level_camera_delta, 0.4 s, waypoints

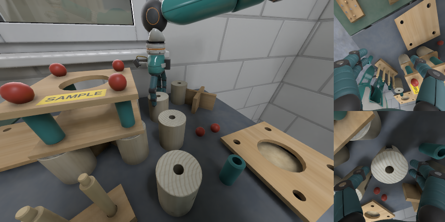R -34 196 393, 0 100 0, 20 0 98, 90, tips 0 -54 146, 12 53 147, -12 53 147. L -416 7 63, 0 100 1, 15 -1 99, 96, tips 0 57 146, 12 -56 147, -12 -55 147. Base. Head -46 34. Camera 303, 0 57 82, 100 0 0

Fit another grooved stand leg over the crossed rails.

R500512500500499499472t500516500i500483499m500483499 L500500500t500500500i500500500m500499500 B500500500
